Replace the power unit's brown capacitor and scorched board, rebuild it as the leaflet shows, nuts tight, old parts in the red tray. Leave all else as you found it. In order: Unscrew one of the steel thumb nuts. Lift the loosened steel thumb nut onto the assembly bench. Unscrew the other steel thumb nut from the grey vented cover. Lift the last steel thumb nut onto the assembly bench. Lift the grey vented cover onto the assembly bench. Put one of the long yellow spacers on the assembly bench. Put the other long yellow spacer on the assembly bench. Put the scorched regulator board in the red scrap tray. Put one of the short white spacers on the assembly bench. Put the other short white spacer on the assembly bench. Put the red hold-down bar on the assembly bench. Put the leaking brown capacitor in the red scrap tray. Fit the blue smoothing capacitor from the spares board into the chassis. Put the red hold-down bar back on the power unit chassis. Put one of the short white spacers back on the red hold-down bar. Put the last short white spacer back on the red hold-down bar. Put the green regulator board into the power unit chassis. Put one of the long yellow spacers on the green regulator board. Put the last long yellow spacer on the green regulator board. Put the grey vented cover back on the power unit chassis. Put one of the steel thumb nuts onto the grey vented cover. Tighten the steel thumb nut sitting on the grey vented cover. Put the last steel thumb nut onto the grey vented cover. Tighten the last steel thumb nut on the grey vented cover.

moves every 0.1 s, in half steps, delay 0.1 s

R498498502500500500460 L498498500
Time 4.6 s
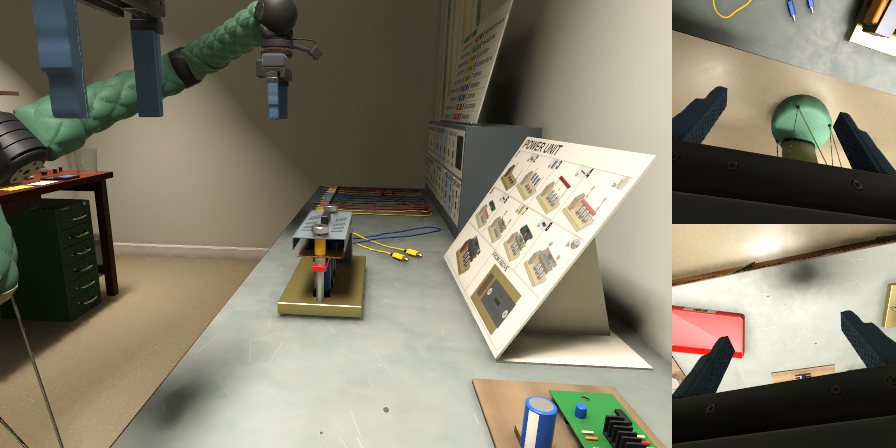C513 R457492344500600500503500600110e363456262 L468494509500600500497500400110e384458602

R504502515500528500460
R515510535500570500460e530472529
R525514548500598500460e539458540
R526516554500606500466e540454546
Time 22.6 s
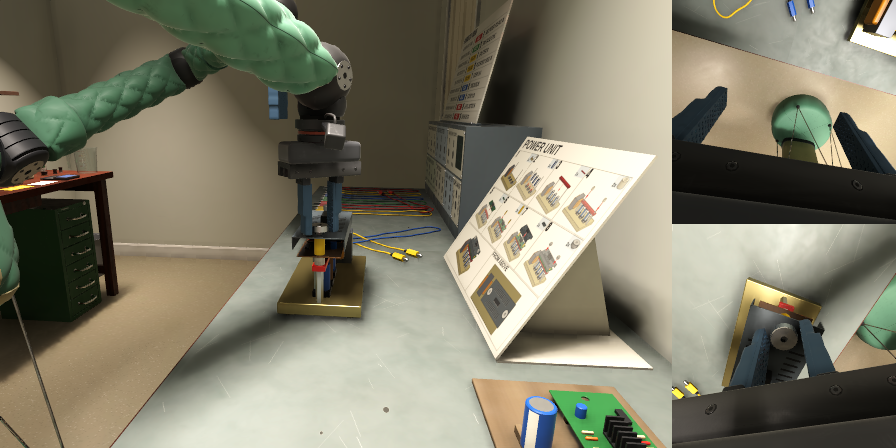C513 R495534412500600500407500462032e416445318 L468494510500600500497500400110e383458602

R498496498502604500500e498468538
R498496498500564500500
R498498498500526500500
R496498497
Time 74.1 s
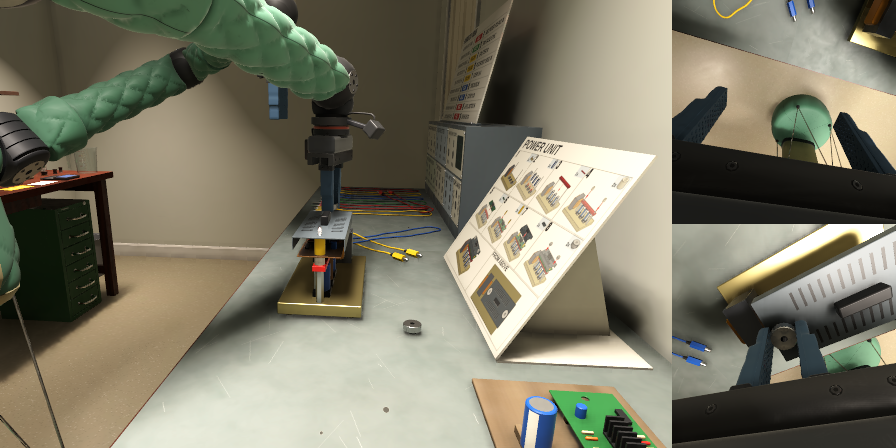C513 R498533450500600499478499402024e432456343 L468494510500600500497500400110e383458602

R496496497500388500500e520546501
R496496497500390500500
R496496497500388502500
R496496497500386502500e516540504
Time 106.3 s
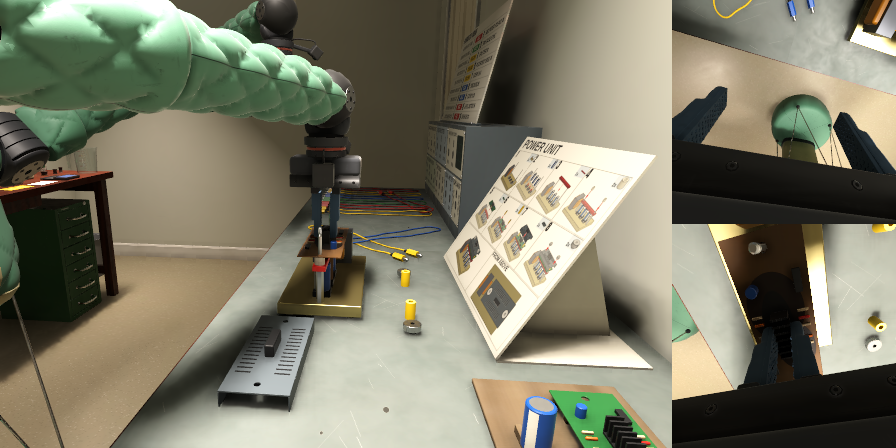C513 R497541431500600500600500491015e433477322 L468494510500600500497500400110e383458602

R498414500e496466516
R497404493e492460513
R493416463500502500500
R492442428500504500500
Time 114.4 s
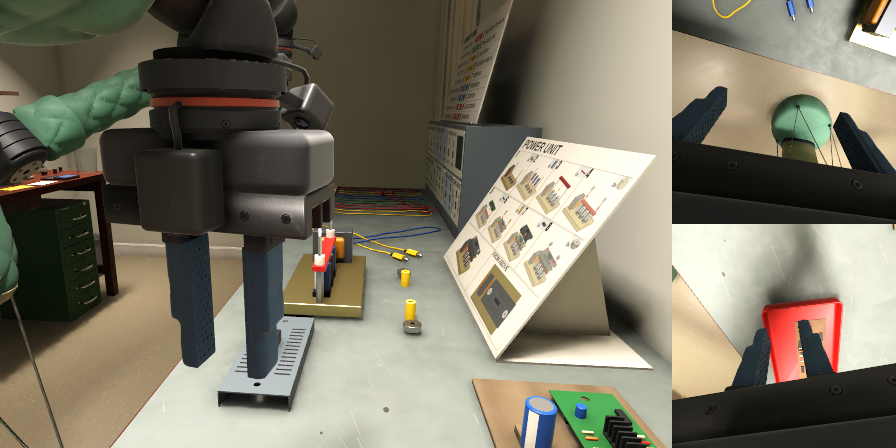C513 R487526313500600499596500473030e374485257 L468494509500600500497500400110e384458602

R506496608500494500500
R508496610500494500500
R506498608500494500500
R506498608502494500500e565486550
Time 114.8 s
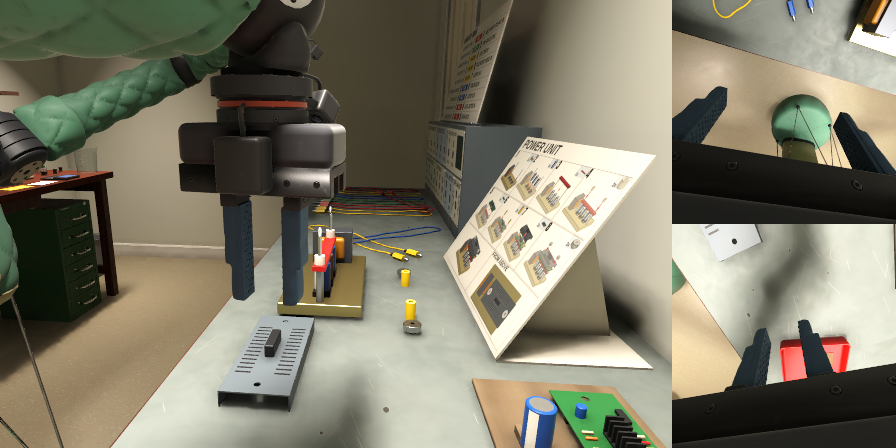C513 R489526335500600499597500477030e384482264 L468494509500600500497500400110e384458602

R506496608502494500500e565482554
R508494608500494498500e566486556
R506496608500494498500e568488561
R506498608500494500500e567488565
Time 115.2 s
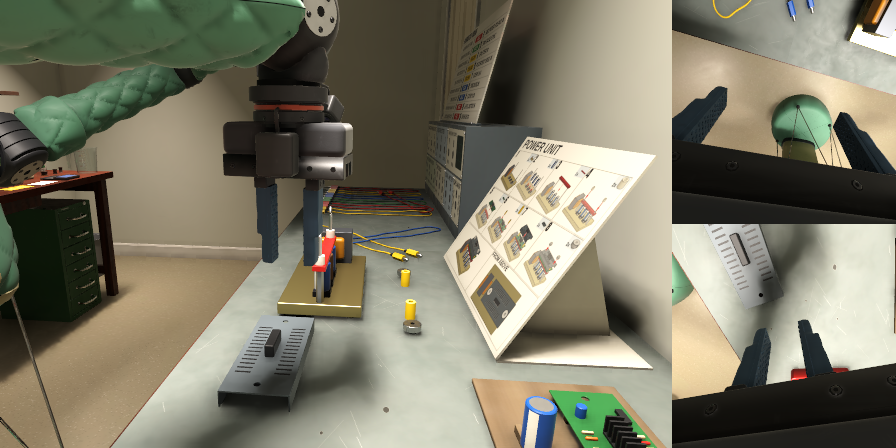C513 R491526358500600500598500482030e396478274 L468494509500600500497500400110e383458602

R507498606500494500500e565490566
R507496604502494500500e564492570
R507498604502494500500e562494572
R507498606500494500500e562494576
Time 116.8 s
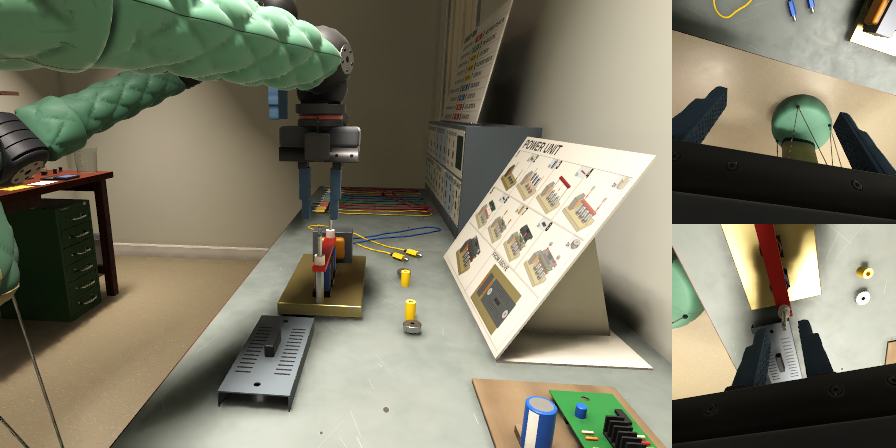C513 R495529413500600500600500492030e424472308 L468494510500600500497500400110e383458602

R497498495
hold
hold
hold
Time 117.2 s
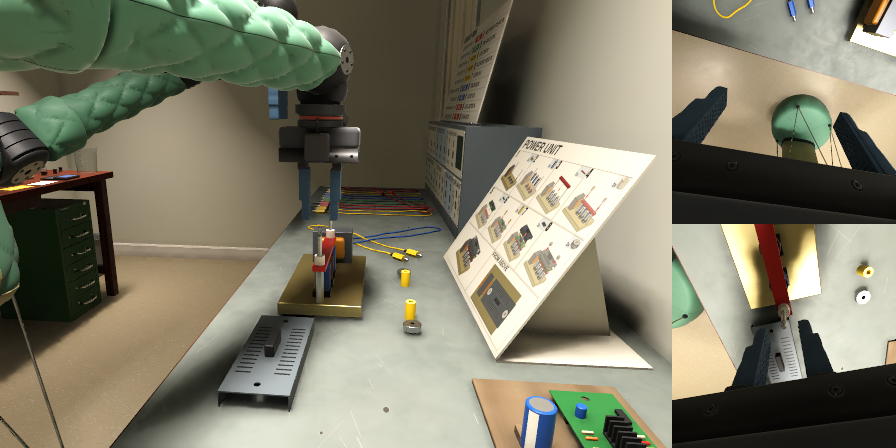C513 R495529412500600500600500492030e423473307 L468494510500600500497500400110e383458602

R498524498
R498552498
R498570498
R498564498
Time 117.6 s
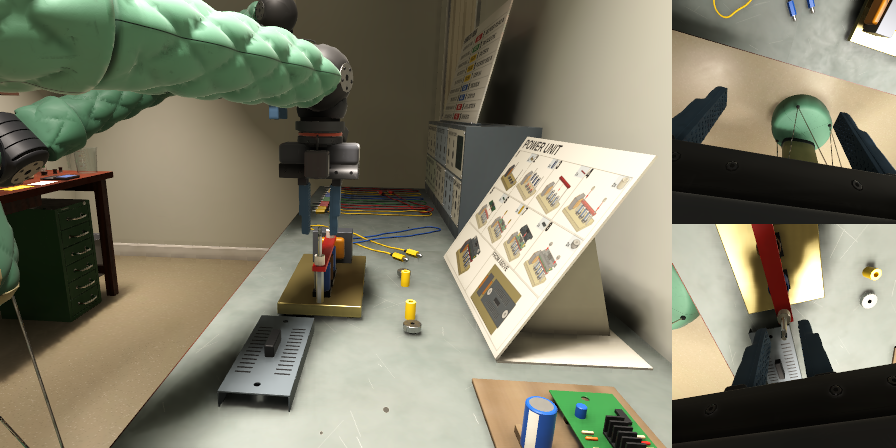C513 R495536412500600500600500492030e424475307 L468494510500600500497500400110e383458602

R496548497
R496524497e509514507
R496510499
hold
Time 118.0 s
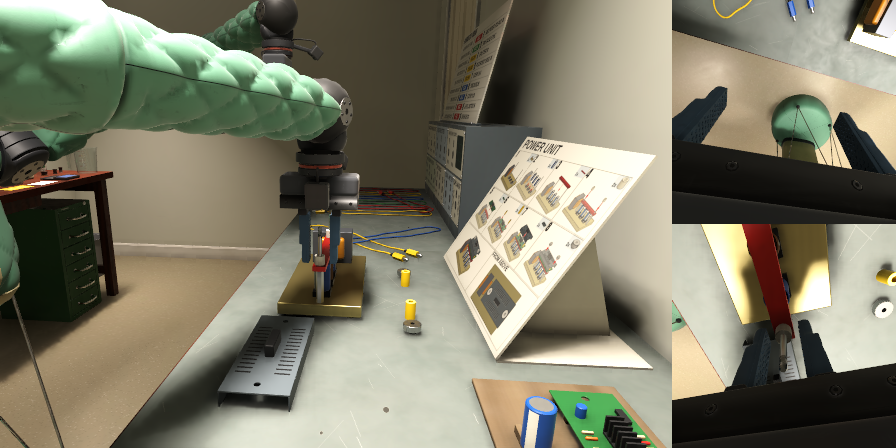C513 R495545412500600500600500492030e425480306 L468494510500600500497500400110e383458602

hold
R500496498500500500470
hold
hold
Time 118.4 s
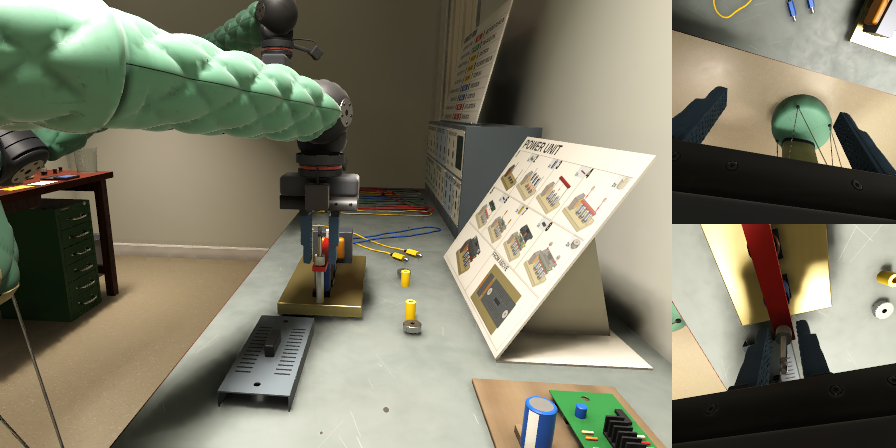C513 R495546412500600500600500492016e425480307 L468494510500600500497500400110e383458602

hold
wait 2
R496480497
R498460498
R498438498
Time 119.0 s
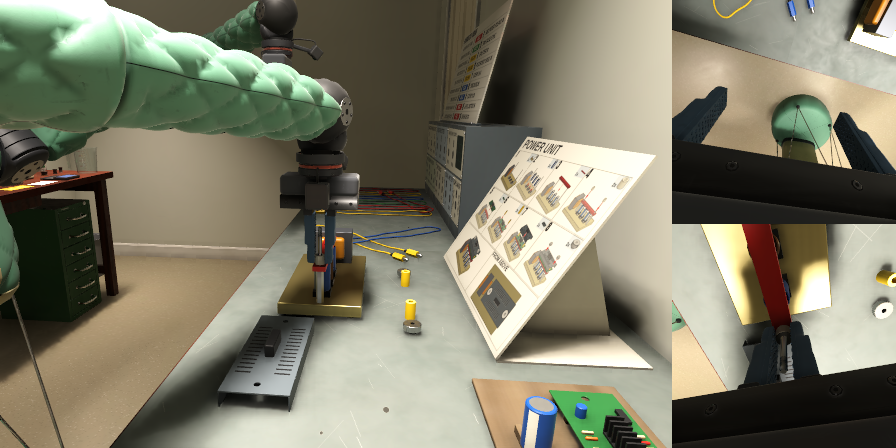C513 R495544412500600500600500492015e425479307 L468494510500600500497500400110e383458602

R496428497
R498420498
R504422501e501470520
R537440510
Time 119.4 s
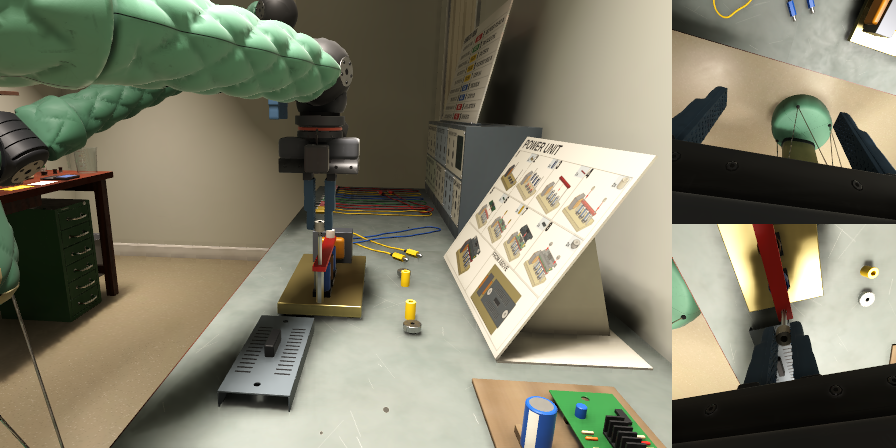C513 R495530412500600500600500492015e424474307 L468494510500600500497500400110e383458602

R570462520
R591484526
R597494528
R593512526
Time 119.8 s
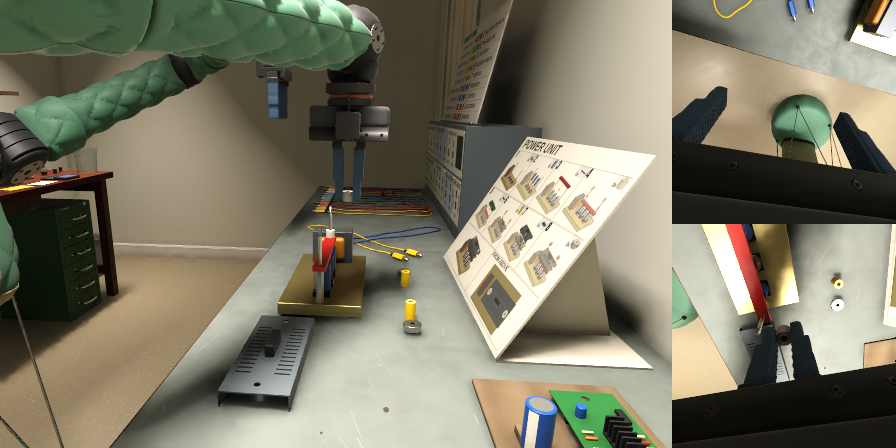C513 R508521416499600500600501492015e428471317 L468494510500600500497500400110e383458602

R588526523e542528583
R572552519e538536572
R555576514
R531594507
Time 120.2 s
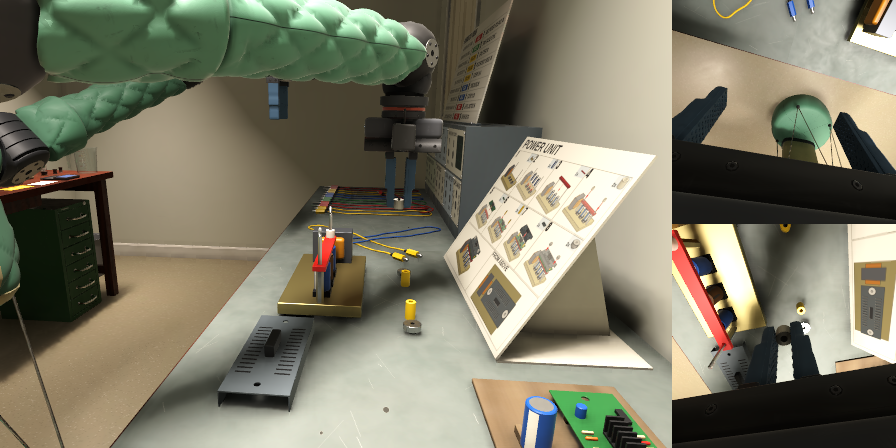C513 R527527421499600500600501492015e436475332 L468494510500600500497500400110e383458602

R514602502
R502602498
R496598497
R496586497
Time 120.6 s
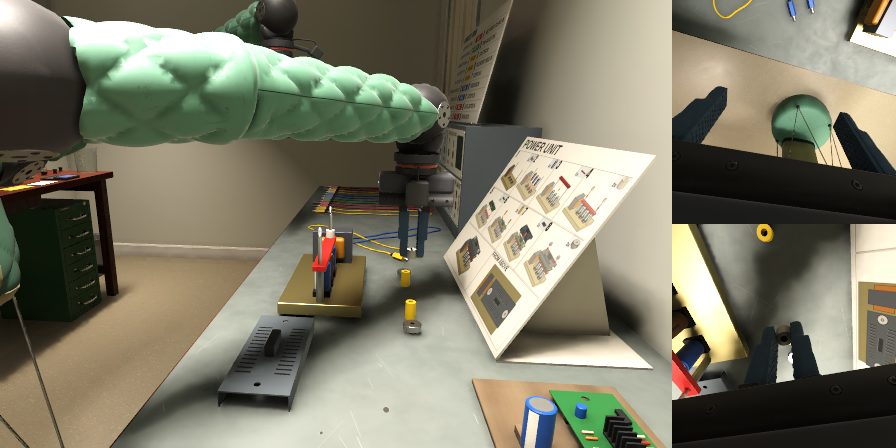C513 R531549423500600500600500492015e440486335 L468494510500600500497500400110e383458602

R498570500
R498546500
R496524499
R496512497
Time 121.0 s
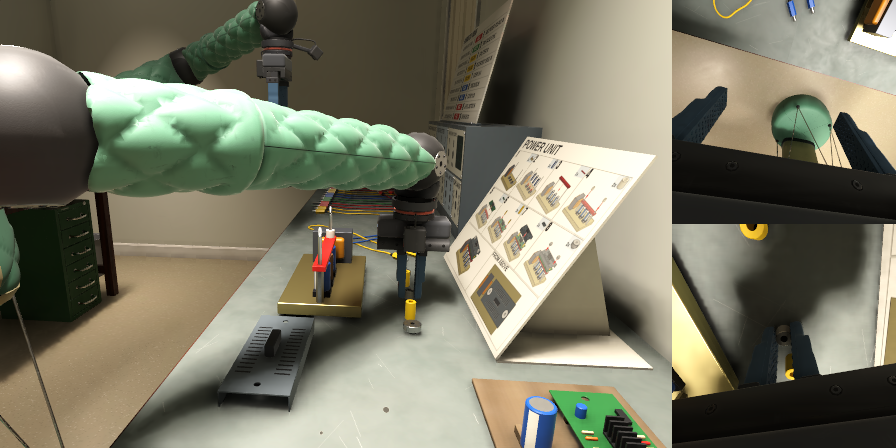C513 R531565423500600500600500492015e441494334 L468494510500600500497500400110e383458602

R498510498
R498506498
hold
hold
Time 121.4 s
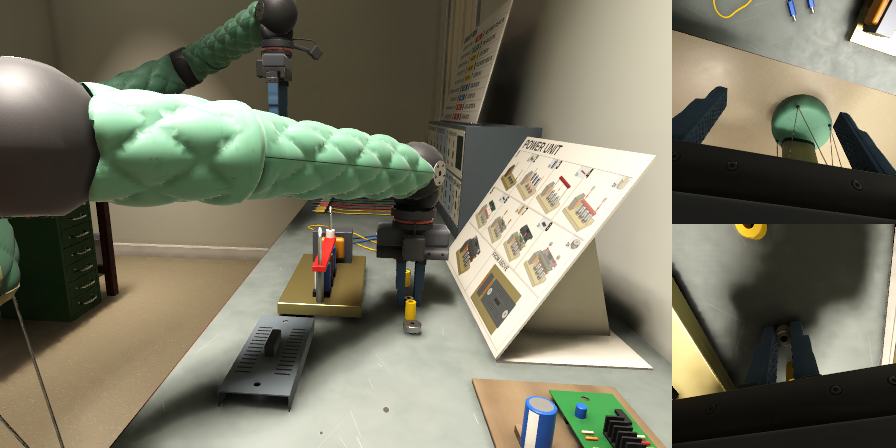C513 R531567423500600500600500492015e441495334 L468494510500600500497500400110e383458602

R498498498500500500515
hold
hold
hold
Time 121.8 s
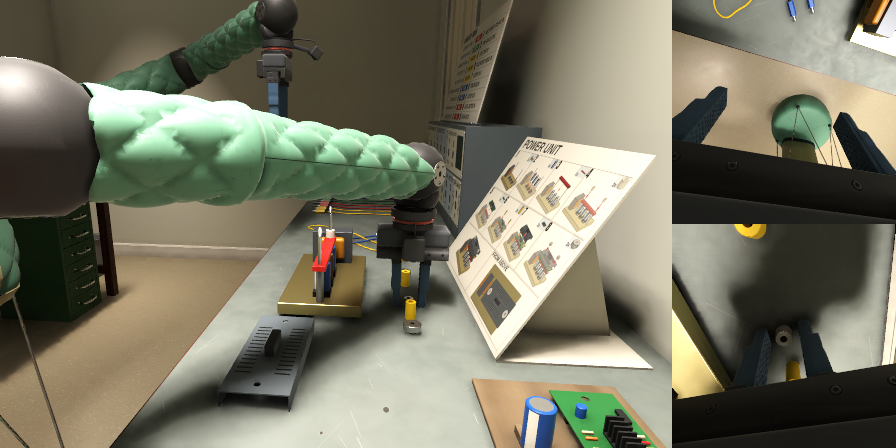C513 R531567423500600500600500492030e441495334 L468494510500600500497500400110e383458602

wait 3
R498484498
R498470498e502490514
R498456500
R496442499
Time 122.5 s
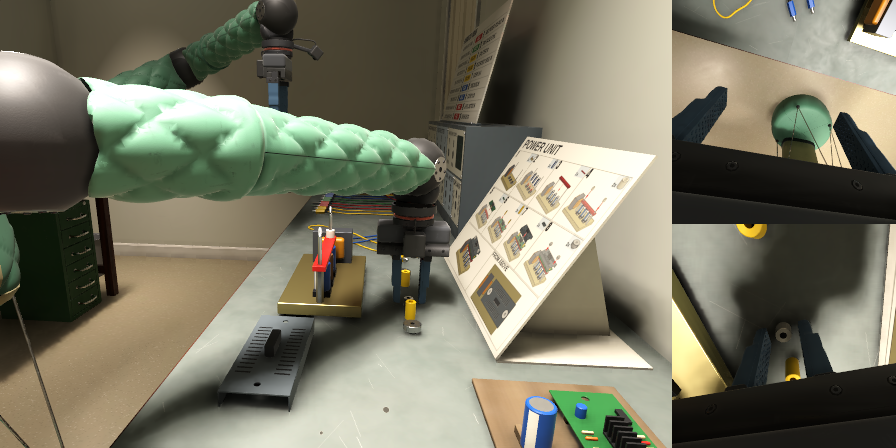C513 R531565422500600500600500492030e441493334 L468494510500600500497500400110e383458602

R496418499
R496396499
R487390506
R477392517
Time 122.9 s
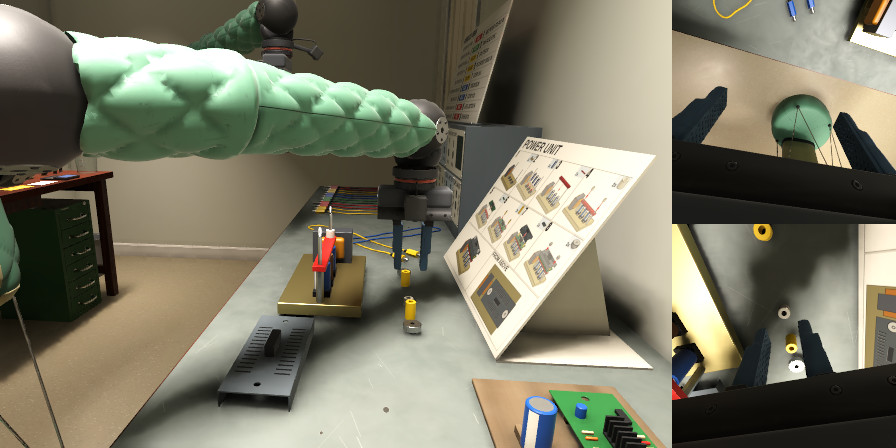C513 R531549423500600500600500492030e439485334 L468494510500600500497500400110e383458602

R457404534
R438424547
R425454558e497472518
R415474566
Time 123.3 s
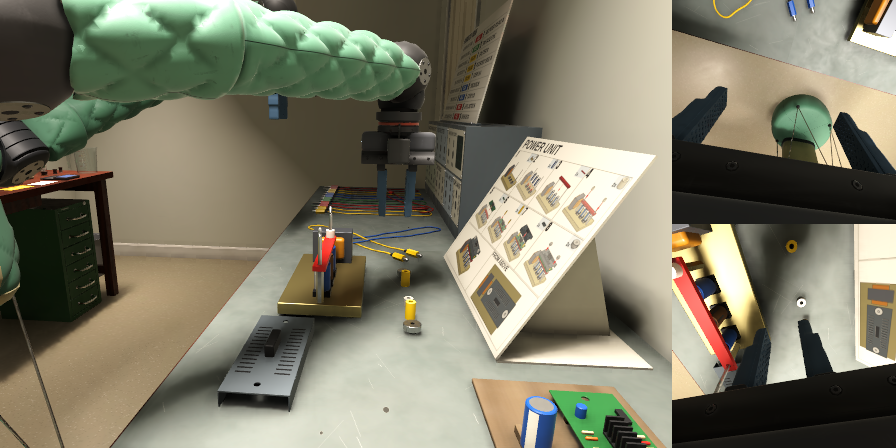C513 R523529429500600500600500492030e437476335 L468494510500600500497500400110e383458602

R413490568
R413500566
R429508554
R447512541
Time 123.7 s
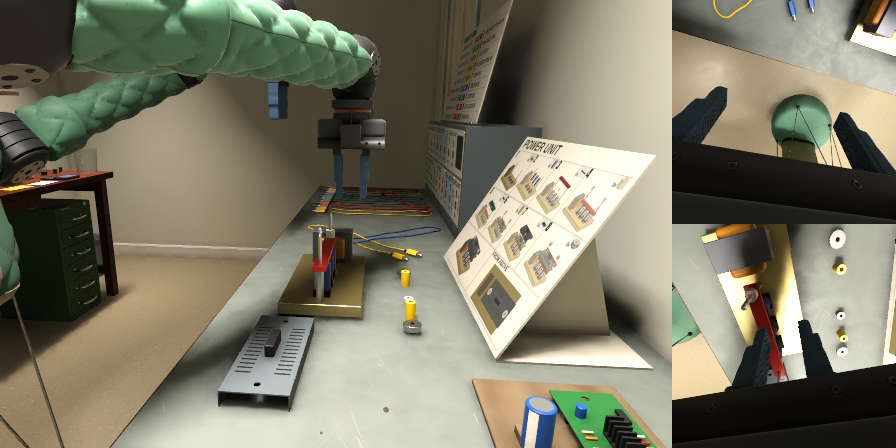C513 R503527446500600499600500492030e437471338 L468494510500600500497500400110e384458602

R470508522502500500500
hold
hold
hold
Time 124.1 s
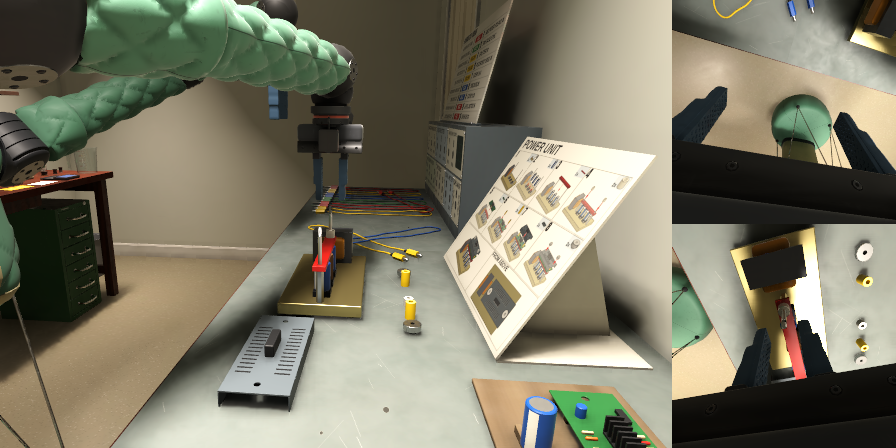C513 R498529450500600500600500492030e437471338 L468494510500600500497500400110e384458602

R498526498
R498554500
R498568498e513538508
R498564498e513534510
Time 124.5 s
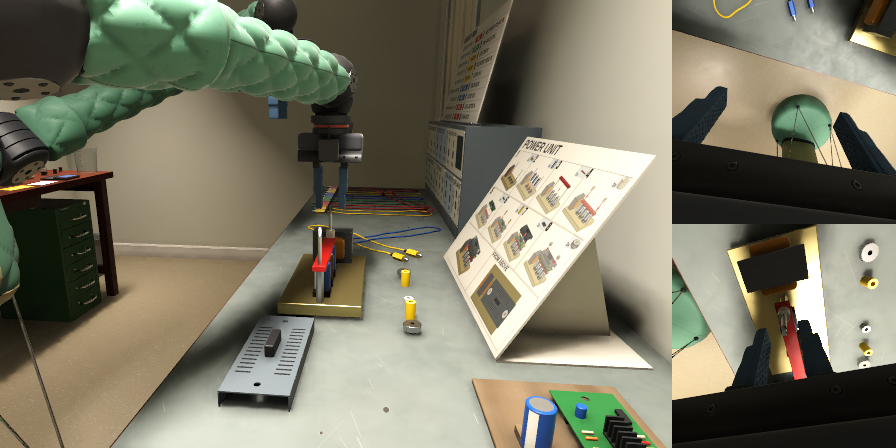C513 R498536450500600500600500492030e438475338 L468494510500600500497500400110e384458602

R496546497
R496524499
R496508497
hold
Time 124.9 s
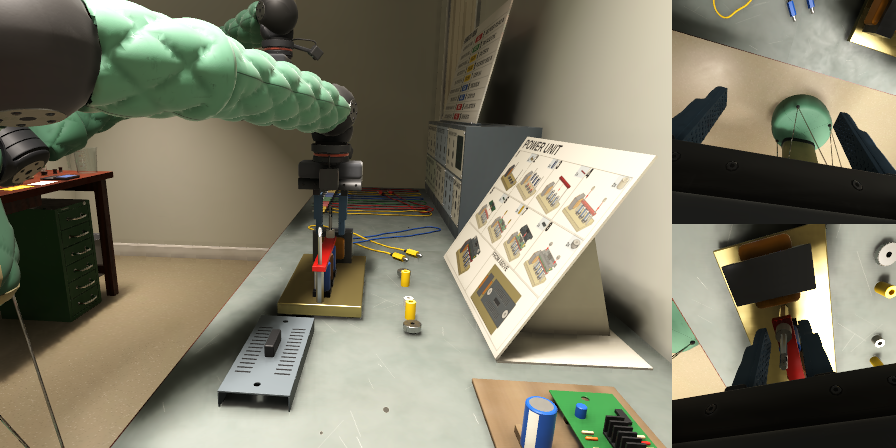C513 R498545450500600500600500492030e439478338 L468494510500600500497500400110e383458602

hold
R500498498500500500470
hold
R498496500
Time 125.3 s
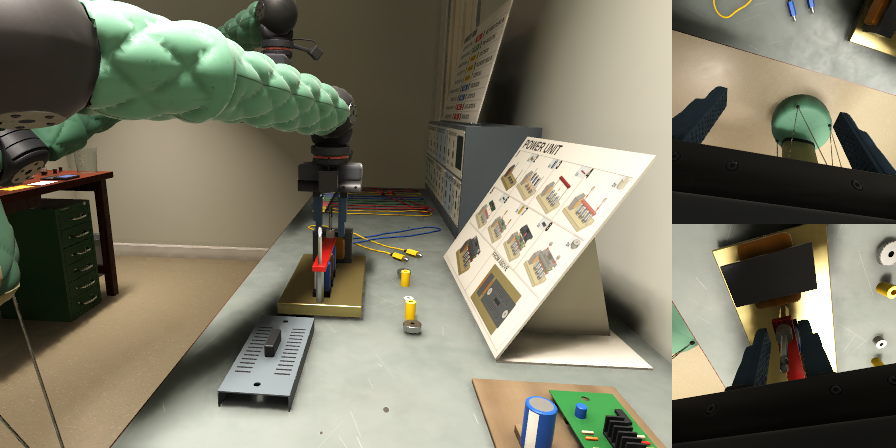C513 R499546450500600500600500492021e439478338 L468494510500600500497500400110e384458602

hold
hold
hold
R498480498
R498458498
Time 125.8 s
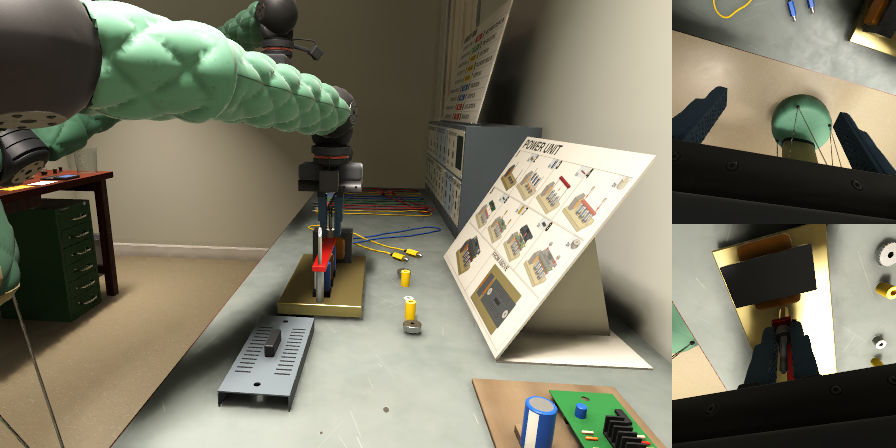C513 R498545450500600500600500492015e439478338 L468494510500600500497500400110e384458602

R496436497
R496426497
R498422498
R505422497
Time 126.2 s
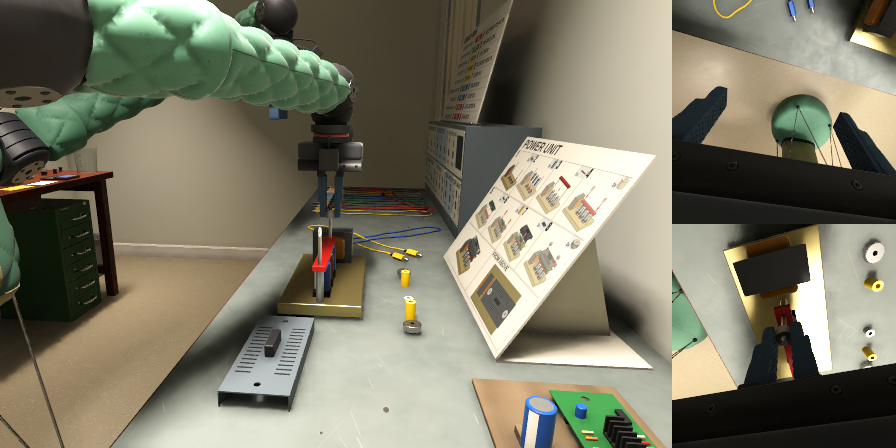C513 R498535450500600500600500492015e438474338 L468494510500600500497500400110e383458602

R533442483e501486520
R566464465e505500521
R588480454
R590494453
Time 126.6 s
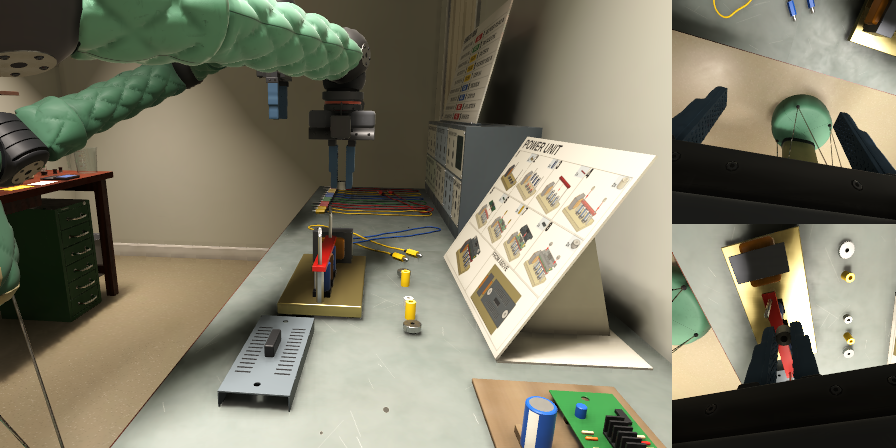C513 R506522446500600500600500492015e436469340 L468494510500600500497500400110e384458602

R588510454
R581528457
R568554466
R550576473
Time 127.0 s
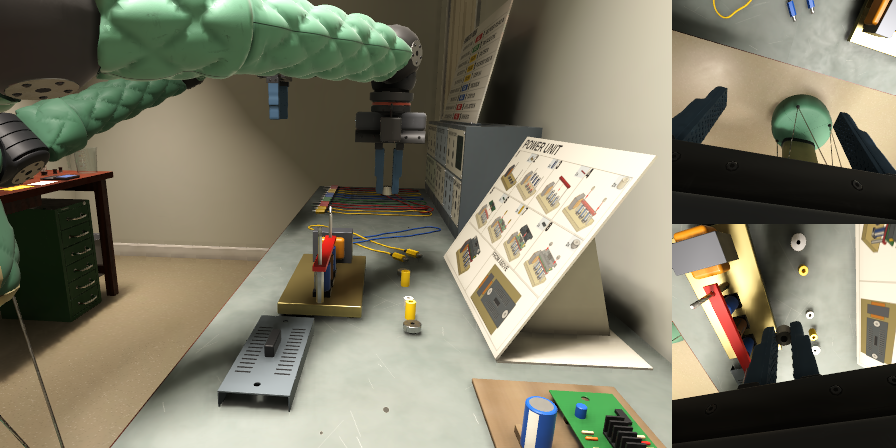C513 R525525437499600500600501492015e439474343 L468494510500600500497500400110e383458602

R527592484
R511598492e514552512
R501602496e516558513
R498594498e514558512
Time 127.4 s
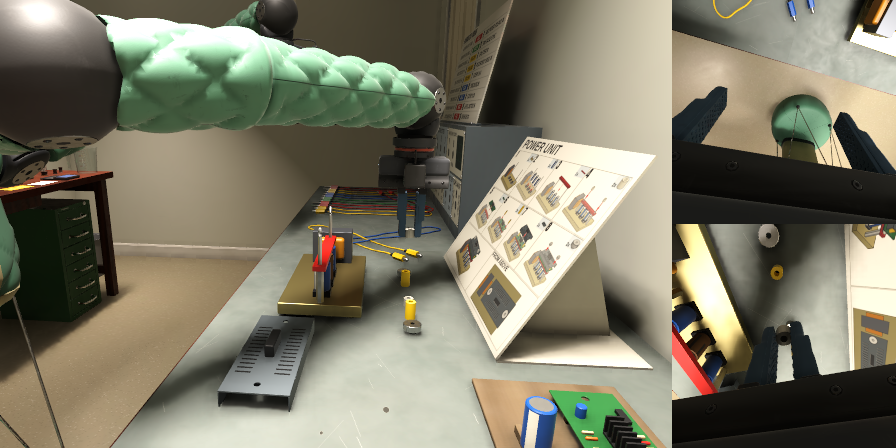C513 R532544434500600500600500492015e442483344 L468494510500600500497500400110e383458602

R496588497
R498568500
R496546499
R498522500
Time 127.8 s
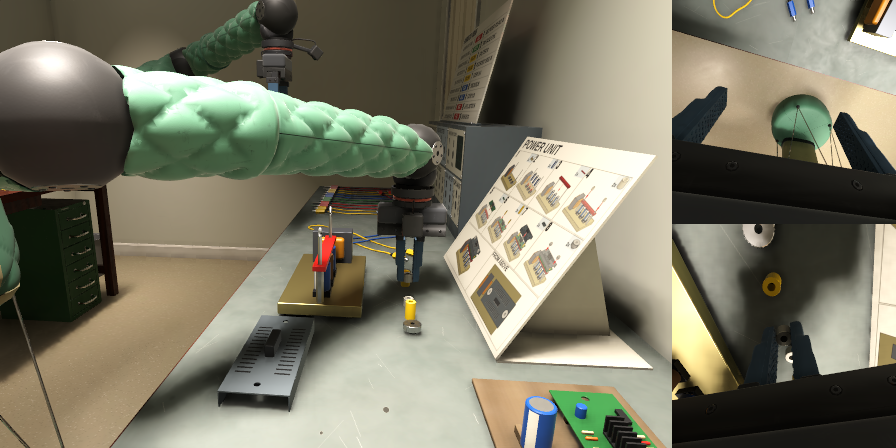C513 R532562434500600500600500492015e443492343 L468494510500600500497500400110e383458602

R498512498
R498510498
hold
hold
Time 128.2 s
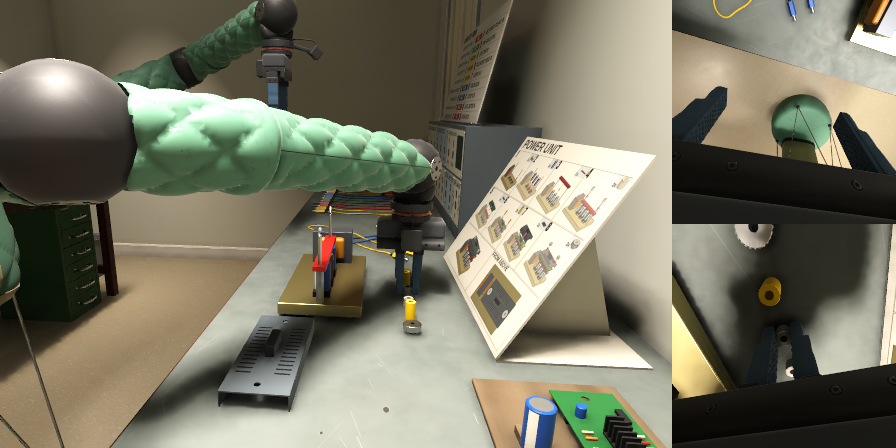C513 R532567434500600500600500492015e444495343 L468494510500600500497500400110e383458602

hold
hold
R496500499
hold
R498500498
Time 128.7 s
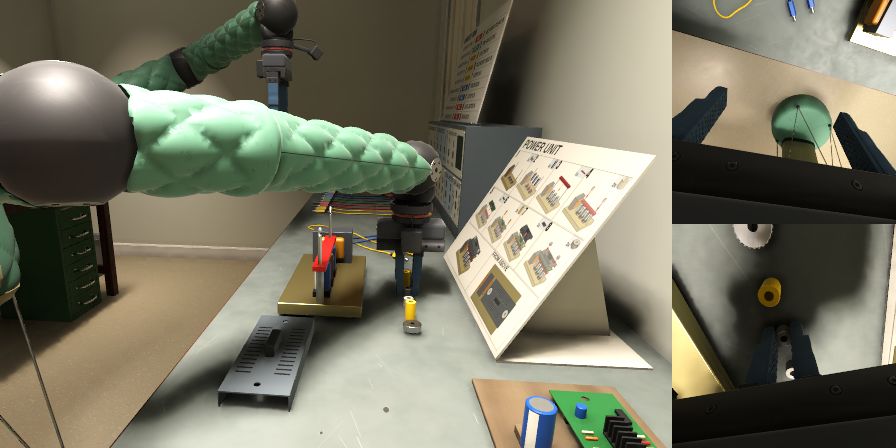C513 R532567434500600500600500492015e444495343 L468494510500600500497500400110e383458602

R498500498
hold
R498500498500500500515
hold
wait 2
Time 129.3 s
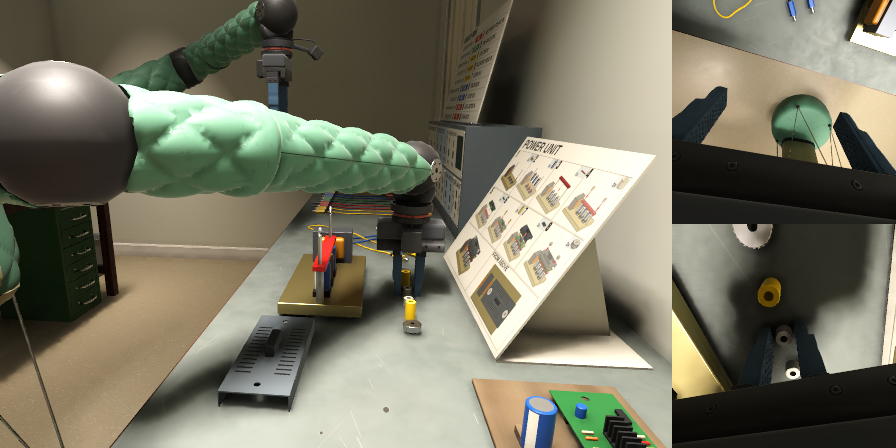C513 R532567434500600500600500492030e444495343 L468494510500600500497500400110e383458602

hold
hold
hold
R498484500
R498468500
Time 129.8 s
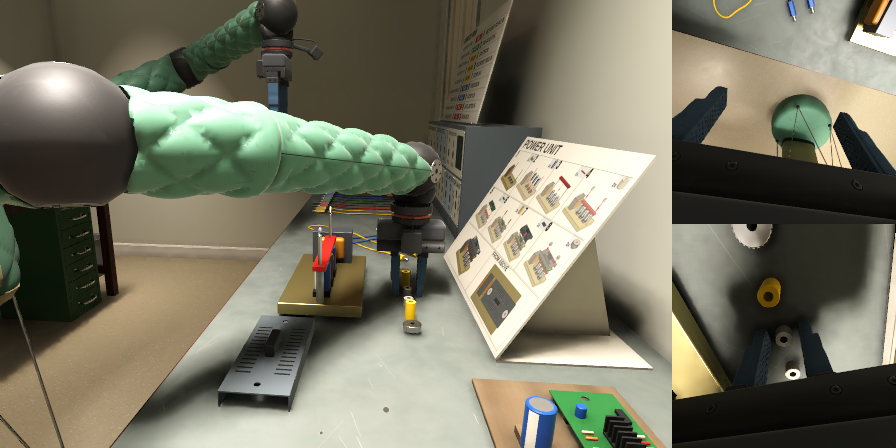C513 R532567434500600500600500492030e444495343 L468494510500600500497500400110e383458602

R496452497
R496442497500500500504
R498422498
R498404500
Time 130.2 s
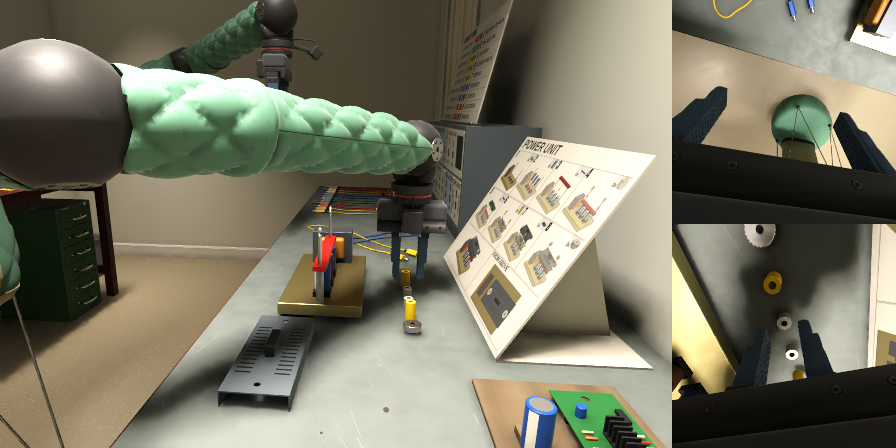C513 R532557434500600500600500492033e443491343 L468494510500600500497500400110e383458602

R490392499
R478398497e493458509
R460406494e487456494
R440418493
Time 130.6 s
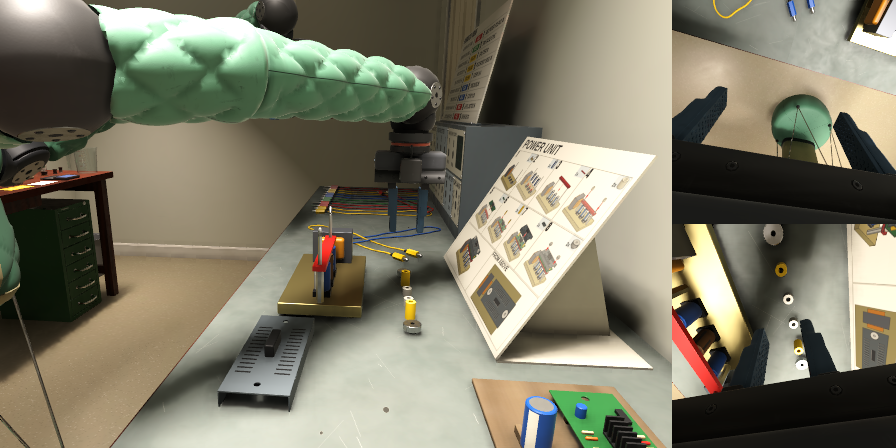C513 R528534433500600500600500492034e440478341 L468494510500600500497500400110e383458602

R420444492
R406468490
R399488489
R398498491
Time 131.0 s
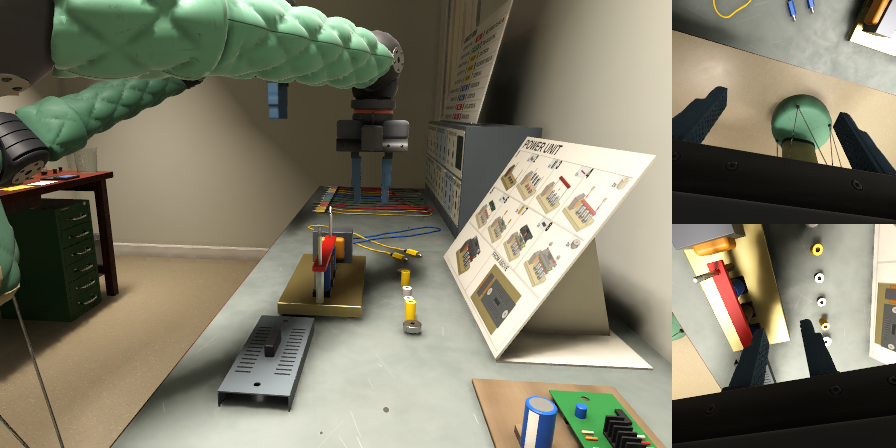C513 R512526432500600500600500492034e436473333 L468494510500600500497500400110e383458602

R416510494e487502466
R438514495
R468510495
hold
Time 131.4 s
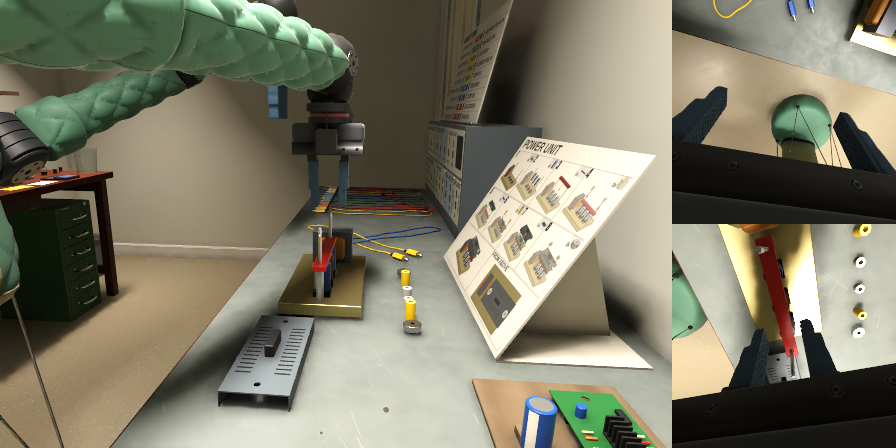C513 R497528431500600500600500492034e431471323 L468494510500600500497500400110e383458602

hold
hold
R496514499
R496534499
